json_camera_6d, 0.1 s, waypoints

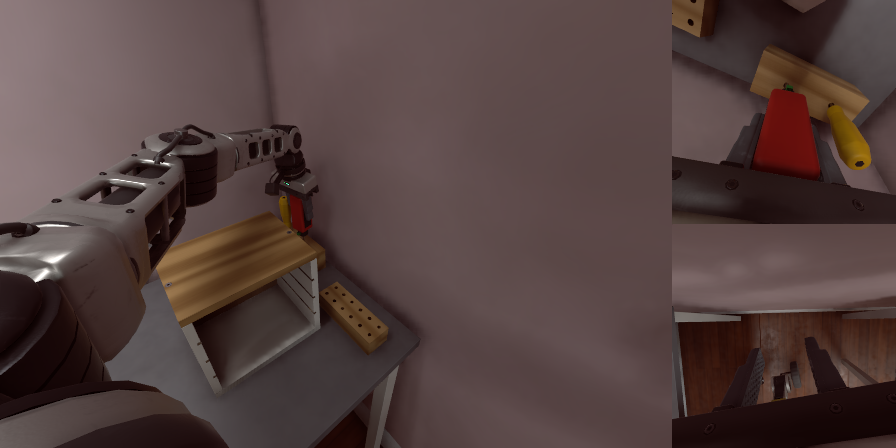R 393 213 169, 19 64 74, 78 36 -51, 45. L -91 -32 771, 11 74 67, -78 -35 51, 42. Base. Head 39 35. Camera 1361, 0 -82 -58
{"right": {"position": [0.393, 0.213, 0.169], "rotation": [0.596, -0.675, 0.436, 0.781, 0.360, -0.510], "gripper": 0.045}, "left": {"position": [-0.091, -0.032, 0.771], "rotation": [-0.613, 0.578, -0.539, -0.783, -0.353, 0.512], "gripper": 0.042}, "base": [0.000, 0.000, 0.000], "head": [0.679, 0.613]}

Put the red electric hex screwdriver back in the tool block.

{"right": {"position": [0.393, 0.213, 0.169], "rotation": [0.600, -0.673, 0.433, 0.779, 0.369, -0.507], "gripper": 0.045}, "left": {"position": [-0.091, -0.022, 0.777], "rotation": [-0.612, 0.579, -0.539, -0.784, -0.353, 0.511], "gripper": 0.032}, "base": [0.000, 0.000, 0.000], "head": [0.677, 0.613]}
